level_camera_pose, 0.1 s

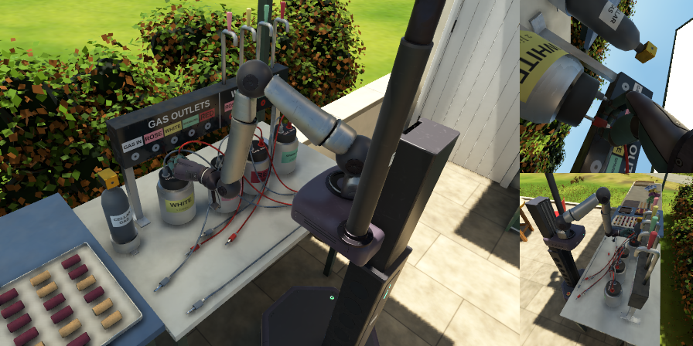R -242 739 984, -36 7 93, -93 -11 -35, 10, tips 14 33 125, 25 59 126, 5 57 125, -10 43 56, -22 41 51. Base. Camera 993, 3 62 78, 100 -5 0
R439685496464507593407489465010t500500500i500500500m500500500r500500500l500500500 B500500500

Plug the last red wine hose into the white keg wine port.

R439686496464507593407489465000t504530487i496484494m500488494
